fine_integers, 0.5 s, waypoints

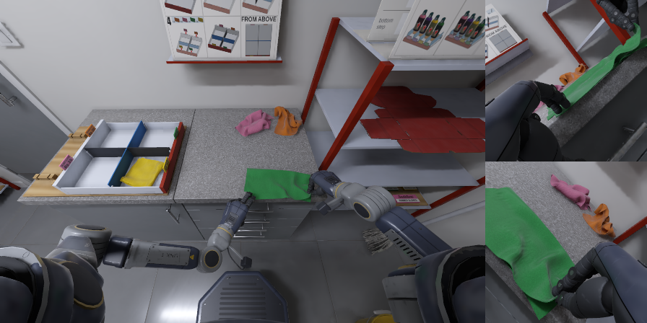R 428 -255 47, 16 5 -99, 94 30 17, 0, tips 14 41 125, 24 45 124, 7 47 126, -10 43 56, -22 42 51. L 389 -20 -17, 60 -32 -73, -65 34 -68, 71, tips 15 -4 124, 24 -90 125, 7 -91 125, -10 -40 66, -21 -39 59. Base. Head 0 52. Camera 107 -1 633, 61 0 -79, 0 -100 0
42783,-25513,4650,17830,24521,2084,0,1423,4150,12461,2354,4482,12379,652,4724,12552,-999,4300,5599,-2175,4152,5100,38936,-2000,-1711,-13471,22444,-8837,7120,1490,-422,12430,2369,-9028,12528,652,-9056,12518,-1040,-4025,6572,-2109,-3930,5950,0,0,0,-4,9076

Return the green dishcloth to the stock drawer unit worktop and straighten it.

42787,-25508,4656,17835,24518,2085,0,1701,6063,11684,2029,3896,12056,481,3808,12008,-1013,4327,5579,-2139,4152,5099,38907,-2160,-1285,-13473,22458,-8811,6925,1494,-403,12428,2363,-8910,12539,573,-8799,12515,-978,-4041,6648,-2130,-3931,6001,3,5,-1,-10,9074
